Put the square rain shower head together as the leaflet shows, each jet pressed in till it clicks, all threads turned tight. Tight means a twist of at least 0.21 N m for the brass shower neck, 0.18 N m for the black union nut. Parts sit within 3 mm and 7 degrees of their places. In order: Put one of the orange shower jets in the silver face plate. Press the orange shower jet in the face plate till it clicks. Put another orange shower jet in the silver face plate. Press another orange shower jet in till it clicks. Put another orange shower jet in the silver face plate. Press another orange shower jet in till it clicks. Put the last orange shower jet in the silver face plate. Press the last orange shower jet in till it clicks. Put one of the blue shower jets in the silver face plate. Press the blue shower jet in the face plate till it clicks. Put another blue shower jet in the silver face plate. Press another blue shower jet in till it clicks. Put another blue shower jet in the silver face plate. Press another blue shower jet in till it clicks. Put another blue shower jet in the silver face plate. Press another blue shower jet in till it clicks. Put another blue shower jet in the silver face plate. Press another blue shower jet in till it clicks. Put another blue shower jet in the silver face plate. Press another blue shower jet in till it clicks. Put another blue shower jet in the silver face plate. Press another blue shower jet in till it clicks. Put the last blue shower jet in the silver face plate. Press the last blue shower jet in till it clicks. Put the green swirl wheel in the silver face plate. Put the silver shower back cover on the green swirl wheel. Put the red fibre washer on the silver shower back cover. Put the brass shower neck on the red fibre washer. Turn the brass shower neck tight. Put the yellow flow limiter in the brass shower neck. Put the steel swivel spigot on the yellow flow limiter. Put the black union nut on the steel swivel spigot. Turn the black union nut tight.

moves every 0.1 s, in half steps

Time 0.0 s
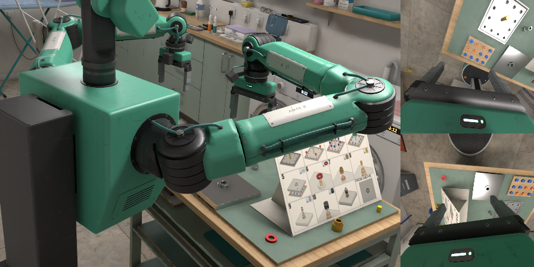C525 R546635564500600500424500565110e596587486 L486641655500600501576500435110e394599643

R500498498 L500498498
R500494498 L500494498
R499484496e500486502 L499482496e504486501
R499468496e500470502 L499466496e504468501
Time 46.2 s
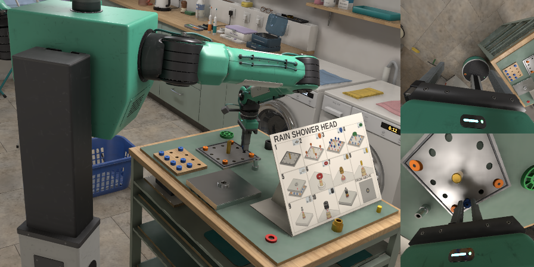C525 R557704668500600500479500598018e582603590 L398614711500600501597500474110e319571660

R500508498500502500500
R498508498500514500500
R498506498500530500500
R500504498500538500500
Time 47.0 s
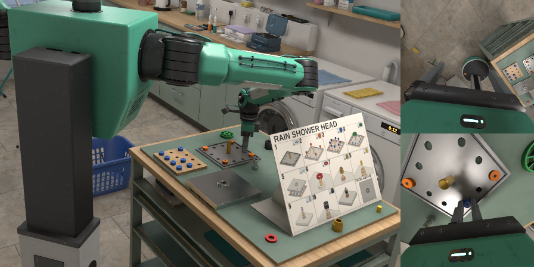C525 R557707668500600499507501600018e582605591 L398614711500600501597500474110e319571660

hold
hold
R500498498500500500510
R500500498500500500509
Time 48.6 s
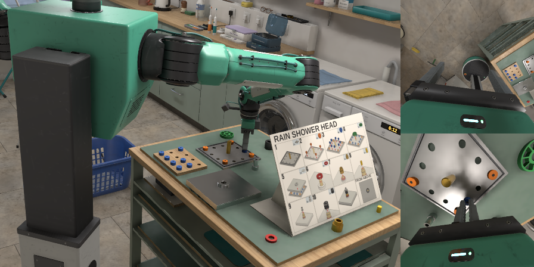C525 R557704668500600499507501600009e582604590 L398614711500600501597500474110e319571660

R498504498
R498514498
R500520498
R500524498
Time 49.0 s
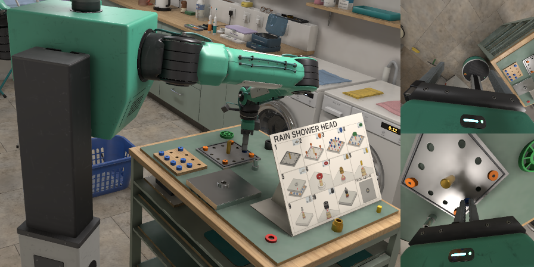C525 R557705668500600500507500600009e582604591 L397614711500600501597500474110e319571660

R501528496
hold
R502526498
hold
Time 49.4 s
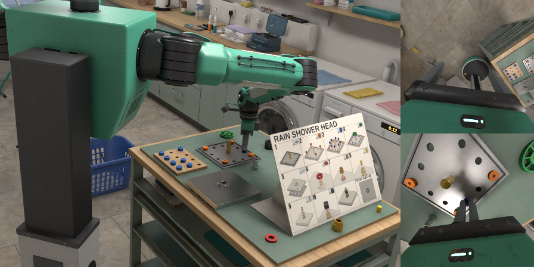C525 R557706668501600500508500600009e582605591 L397614710500600501597500474110e320571660

hold
R502502498
R499476496
R483448489
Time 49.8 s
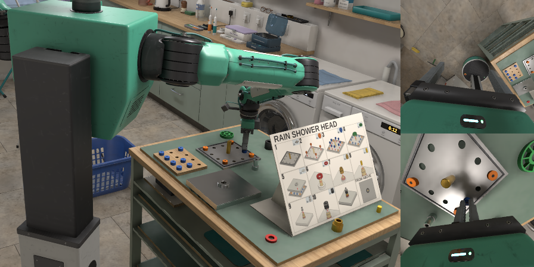C525 R557703668500600499507501600009e582604590 L398614712500600500597500474110e319572660

R460428478502498500500e512460489
R431440468e504468501
R407460470500496500522
R393484479
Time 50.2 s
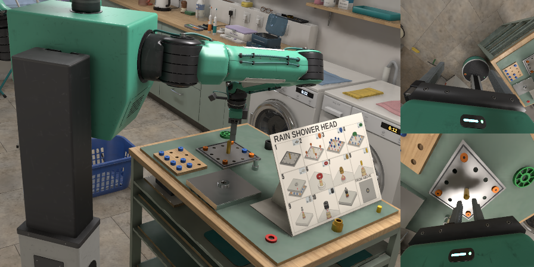C525 R544693663501600500506500600023e584598589 L397613710500600501597500474110e319571660

R389498490
R388508493
R387510491
R389510488
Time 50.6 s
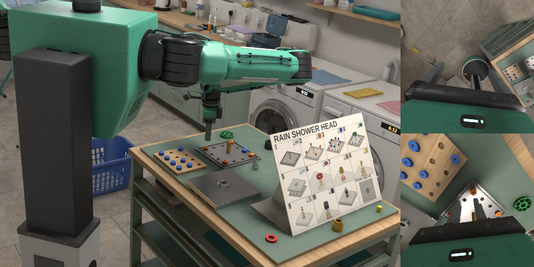C525 R518694662501600499505501600031e578601599 L398614711500600501597500474110e319571660

R391512488e453518562
R395514491500498500500
R406520493
R441530493
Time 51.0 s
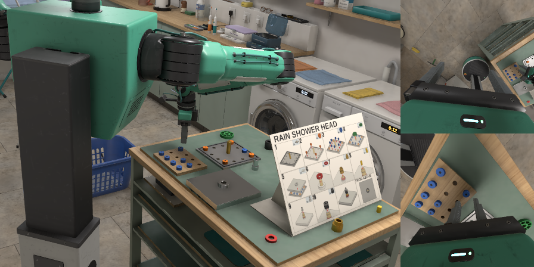C525 R497698660501600499504501600031e568605611 L397614711500600501597500474110e319571660

R478534495
R499522496
R502508498
hold
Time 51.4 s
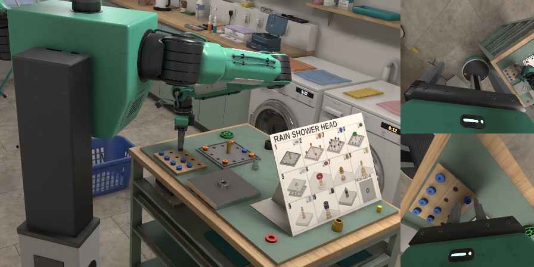C525 R496702660501600499504501600031e566609613 L398614711500600501597500474110e319571660

hold
R500512498
R500526498
R500522498
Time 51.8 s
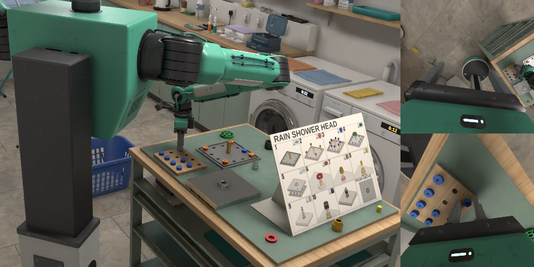C525 R495706660500600499504501600031e565610613 L397614711500600501597500474110e319571660

R502510498
hold
hold
R502498498500500500469
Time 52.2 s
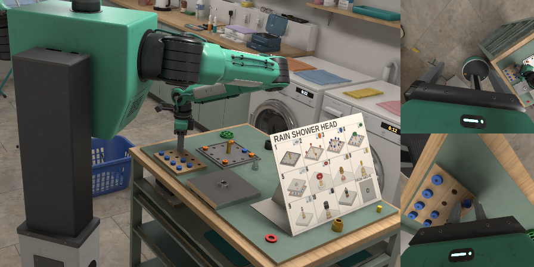C525 R496706660500600499504501600029e565611613 L397614711500600501597500474110e319571660

hold
hold
hold
R500496498
R500484498
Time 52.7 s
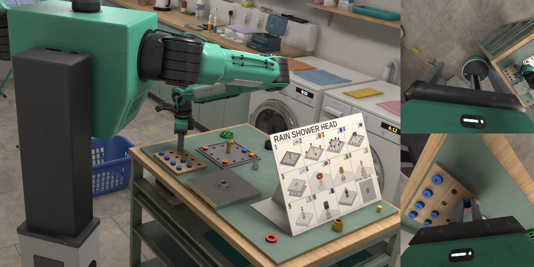C525 R496706660500600499504501600018e565611613 L397614711500600501597500474110e319571660

R503470497
R515454501
R532446507
R561460517
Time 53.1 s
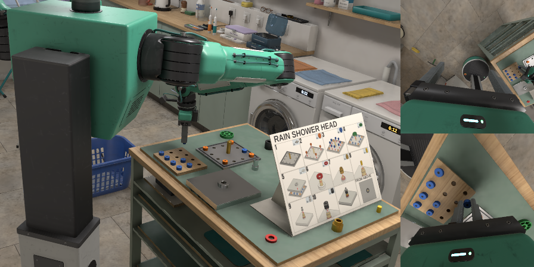C525 R500697662500600500504500600018e568606611 L397614711500600501597500474110e319571660

R589484523e532476468
R603496528
R603498530
R601500528
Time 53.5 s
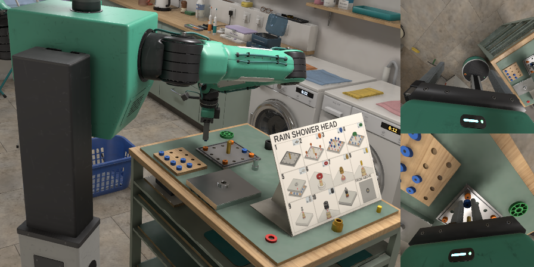C525 R521696668500600499504501600018e575602603 L398614711500600501597500474110e319571660

R601498528
R601498528
R599500529
R590514525
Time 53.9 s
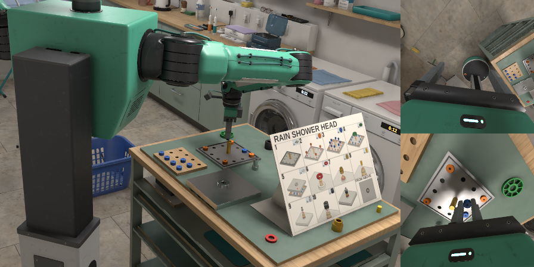C525 R540696673500600499504501600018e578602598 L397614711500600501597500474110e319571660

R576528520
R548538512
R517534504e490514510
R502520500e491508512
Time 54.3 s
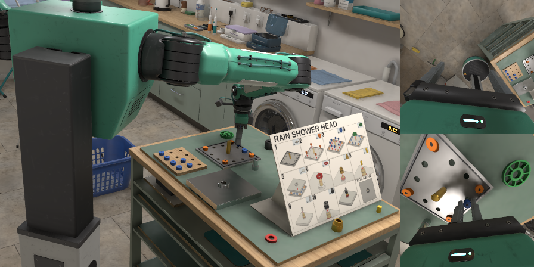C525 R551704676500600499504501600018e578605598 L398614711500600501597500474110e319571660

hold
R498498498
hold
R497500497
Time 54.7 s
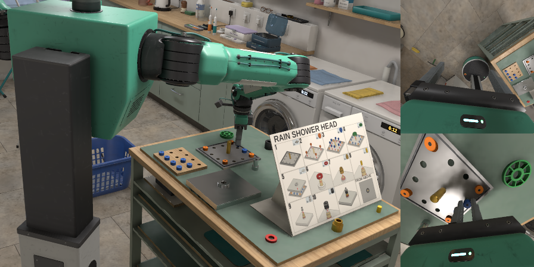C525 R551704677500600499504501600018e577605598 L398614711500600501597500474110e319571660

R497504497
R497508497500504500500
R500508498500518500500
R500506498502530500500
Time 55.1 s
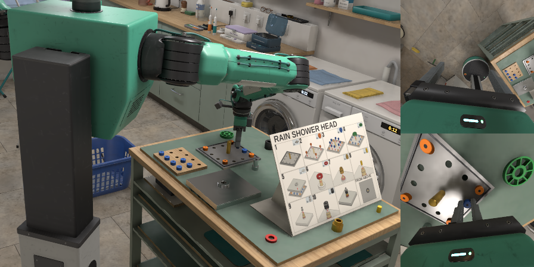C525 R551706676500600499513501599018e577606599 L398614711500600501597500474110e319571660

R500504498502538500500
R500504498500538500500
R500502498500524500500
hold
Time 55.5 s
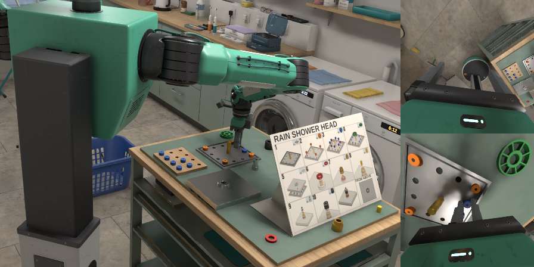C525 R551707676501600499533500594018e577607599 L398614711500600501597500474110e319571660

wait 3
R500498498500500500510
R500498498500500500509
hold
hold
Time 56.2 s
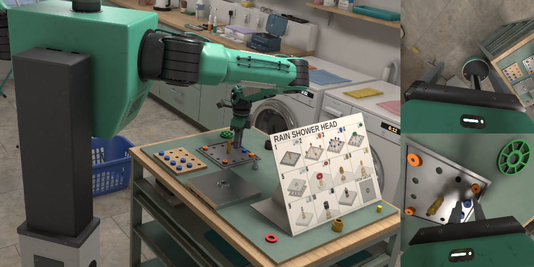C525 R551707676500600499533500594027e577607599 L398614711500600501597500474110e319571660

R500490498
R500478498
R500476498
R499490496
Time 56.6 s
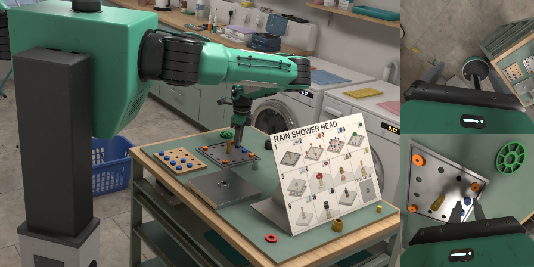C525 R551704676501600499533500594027e578606598 L398614711500600501597500474110e319571660

hold
R500502498500500500482
hold
R500498498
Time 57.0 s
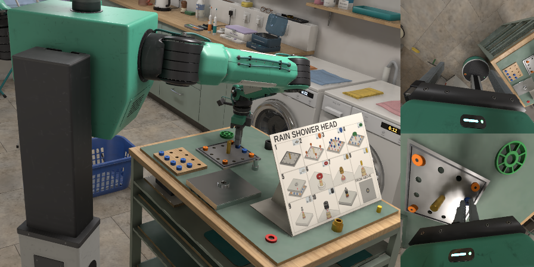C525 R551704676500600499533500594009e578606598 L398614711500600501597500474110e319571660

hold
R500498498
R500508498
R500518498
R500522498
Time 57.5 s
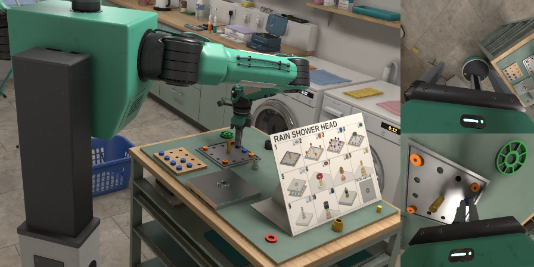C525 R551705677500600500533500594009e577606598 L397614711500600501597500474110e319571660

R499526496
R499528496
hold
hold
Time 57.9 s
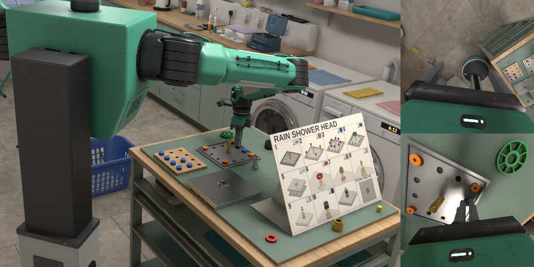C525 R551706676501600500533500594009e577607599 L397614710500600501597500474110e320571660

hold
R499502496
R497476497
R484448493
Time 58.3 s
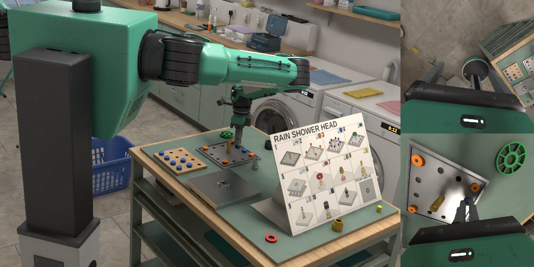C525 R551703677501600499533501594009e577606598 L398614712500600500597500474110e319572660

R466430487e509464496
R440440472e506468499
R420458463500500500522e499480506
R415482450
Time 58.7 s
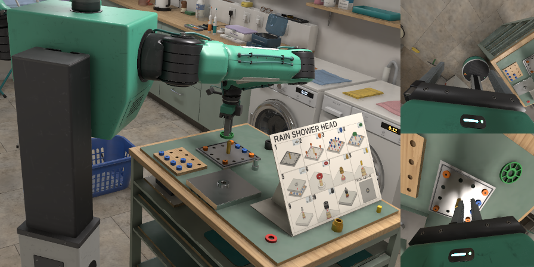C525 R537692671501600500533500594027e580600597 L397614710500600501597500474110e319571660

R419496440500498500500
R423504433
R424508429500498500500
R426510427
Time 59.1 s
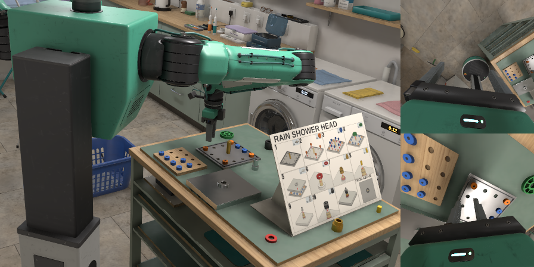C525 R521694657501600500532500595031e580600596 L398614711500600501597500474110e319571660

R424510427498498500500
R424510429e489514515
R427512430e486512520
R432516435500498500500
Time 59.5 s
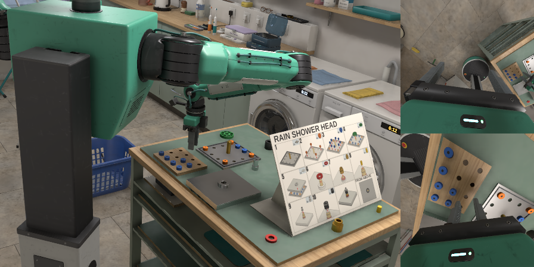C525 R505696643501600500531500595031e578603598 L397614711500600501597500474110e319571660

R442520443
R463526465
R486530485
R499522496
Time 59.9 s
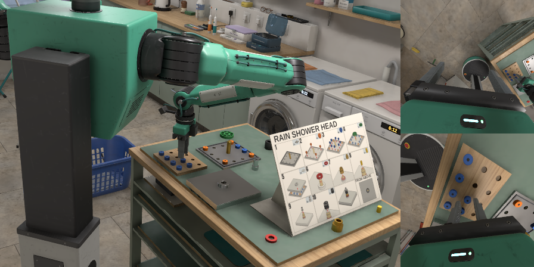C525 R499701637501600500531500595031e575608601 L397614711500600501597500474110e319571660

R502508498
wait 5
R502500498
hold
R502498498
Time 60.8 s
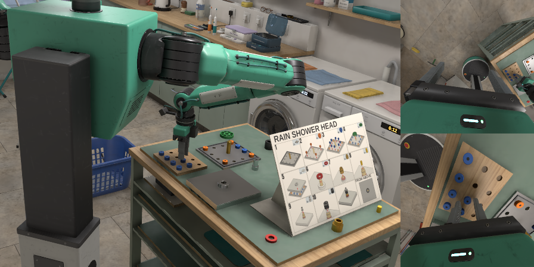C525 R499702637501600499531500595031e575609600 L397614711500600501597500474110e319571660

hold
hold
R500514498
R502528498
R502524498
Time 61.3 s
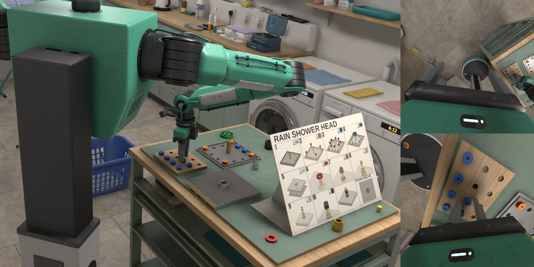C525 R499704637501600499531500595031e575611600 L397614711500600501597500474110e319571660

R500510498
hold
hold
R500498498500500502469
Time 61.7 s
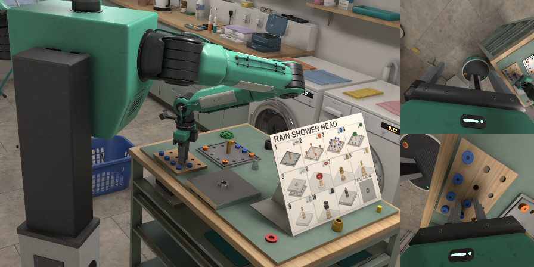C525 R499707637501600499531500595031e574611601 L397614711500600501597500474110e319571660

hold
hold
hold
R502496498
R502484498
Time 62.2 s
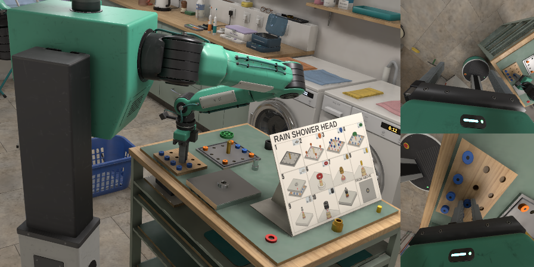C525 R499706637500600499531500595018e575611600 L397614711500600501597500474110e319571660

R503470497
R515458503
R534456507
R563470516
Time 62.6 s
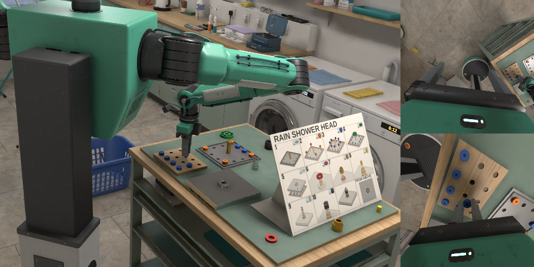C525 R503699638500600500531500595018e578607597 L397614711500600501597500474110e319571660

R585490524e528472461
R599500529e528472459
R599502529
R598502527
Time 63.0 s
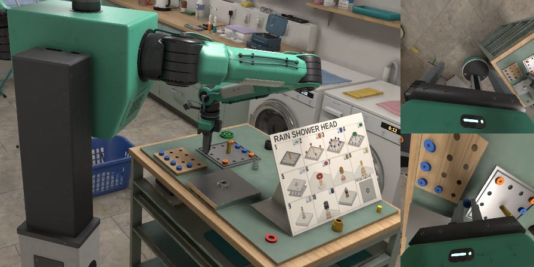C525 R522698644500600499531501595018e584601588 L398614711500600501597500474110e319571660

R596500525
R598500527
R598502527
R590508527
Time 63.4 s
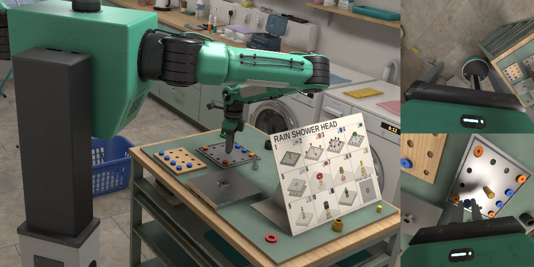C525 R543699650500600499531501595018e587599580 L398614711500600501597500474110e319571660

R579514523
R550524513e496504509
R522528505
R502518502
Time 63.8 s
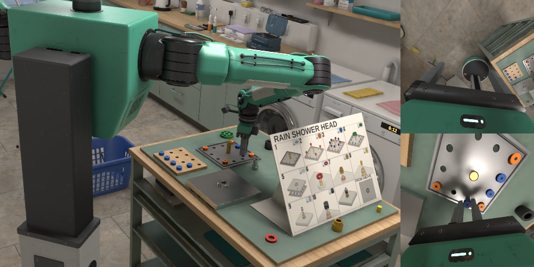C525 R555703653500600499531501595018e587600580 L398614711500600501597500474110e319571660

hold
hold
hold
hold
R500498498
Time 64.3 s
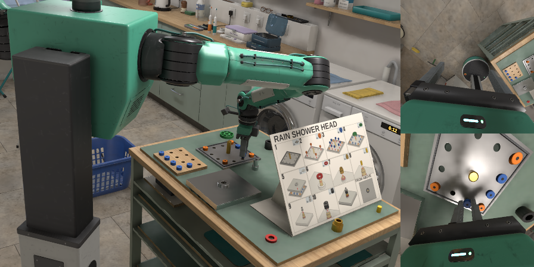C525 R555704653500600499530501595018e587601580 L398614711500600501597500474110e319571660

R500500498
R500506498
R499508496500508498500
R499508496500524498500
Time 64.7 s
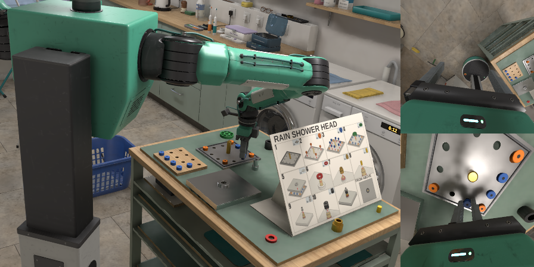C525 R555706653501600499535501594018e587601581 L398614711500600501597500474110e319571660

R500506498500536500500
R500506498500540500500
R499506496500530500500
R500502498500514500500
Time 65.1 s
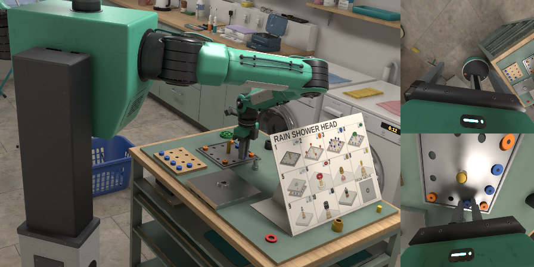C525 R555707653501600499556500583018e587603581 L398614711500600501597500474110e319571660

hold
hold
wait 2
R500498498500500500510
R500498498500500500509
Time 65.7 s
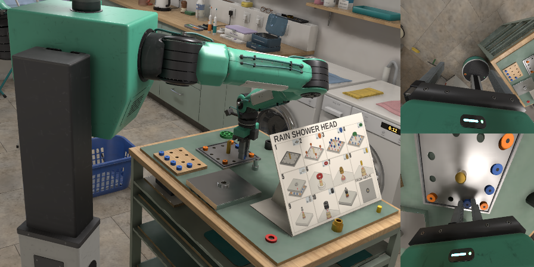C525 R555707653500600499556501583018e587603581 L398614711500600501597500474110e319571660

hold
hold
R499496496
R500484498
R500474498
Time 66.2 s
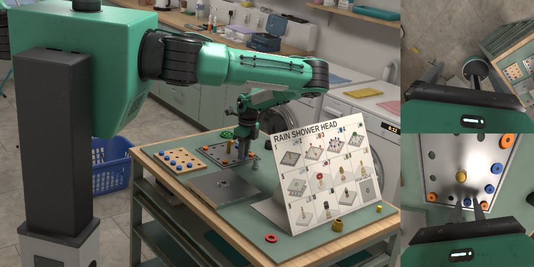C525 R555706653500600499556501583027e587602580 L398614711500600501597500474110e319571660

hold
R497496497
hold
R500502498500500500482
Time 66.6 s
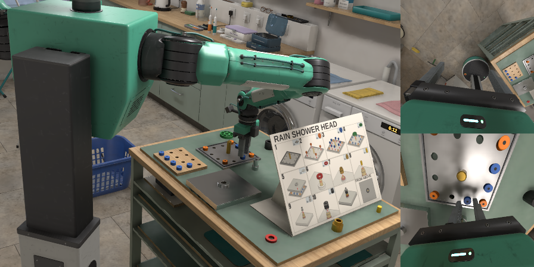C525 R555704653500600499556501583027e587601580 L398614711500600501597500474110e319571660

R500500498
hold
hold
R500502498
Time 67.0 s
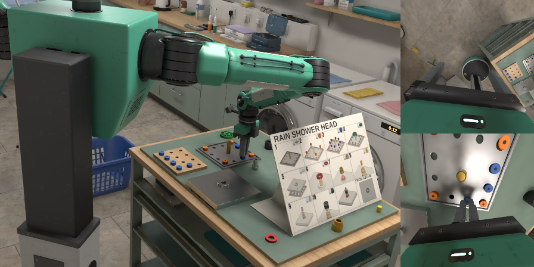C525 R555704653500600499556501583009e587602580 L398614711500600501597500474110e319571660

R500514498
R500520498
R500522498
R498526498
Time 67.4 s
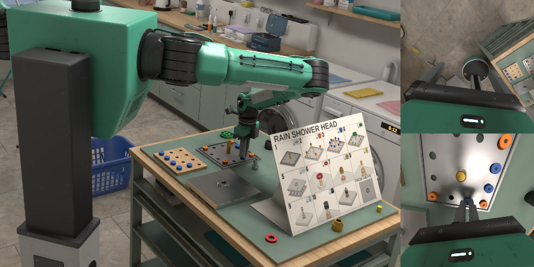C525 R555706653501600500556500583009e587602580 L397614710500600501597500474110e319571660

R500526498500500500500
hold
hold
hold
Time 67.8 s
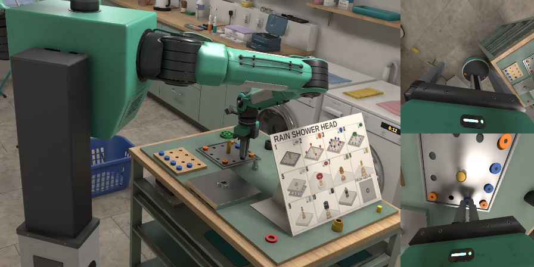C525 R555706653501600500556500583009e587603580 L397614710500600501597500474110e320571660

R500502498
R495478495
R474456485e506476492
R448444471
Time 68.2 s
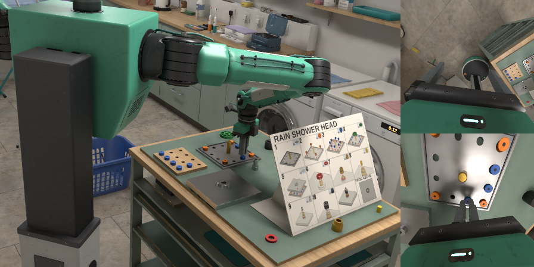C525 R553702653500600499556500583009e588600579 L398614712500600500597500474110e319571660

R420462456
R404482448500498500522
R400496447
R400500449
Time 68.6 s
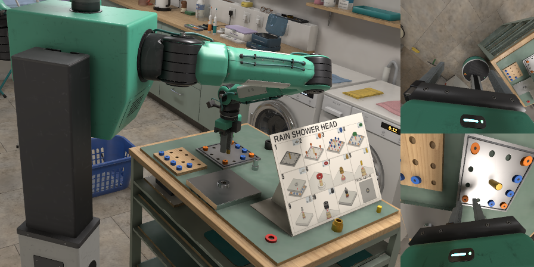C525 R535697643501600500555500583031e588600579 L397614710500600501597500474110e319571660

R398500449500498500500
R398500447e481516541
R402502446
R411508450
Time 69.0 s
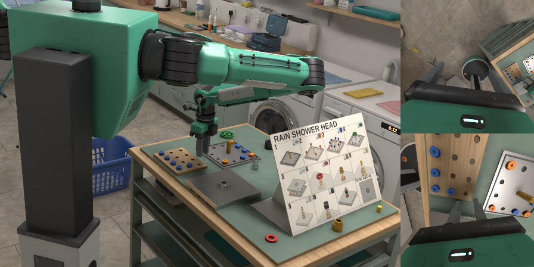C525 R514697632501600500555499584031e584603586 L398614711500600501597500474110e319571660

R439522467
R472530484498498500500
R492522494
R500508498
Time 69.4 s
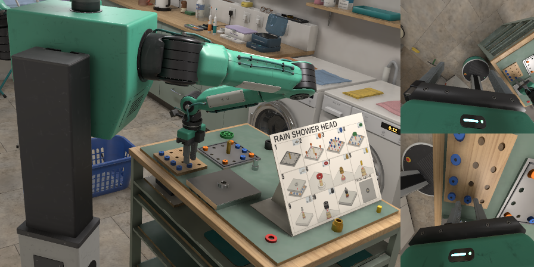C525 R505702628501600499554500584031e581609591 L397614711500600501597500474110e319571660

hold
hold
R500514498
R500526500
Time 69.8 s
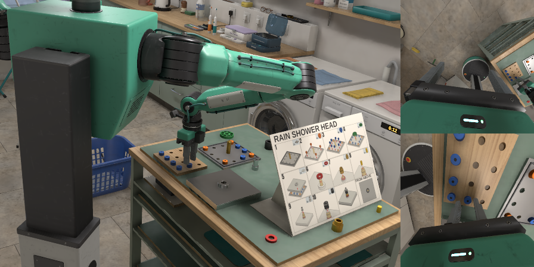C525 R505702628501600499554500584031e581609591 L398614711500600501597500474110e319571660

R500524500
hold
R499502496502500500500
R499500496502500500469
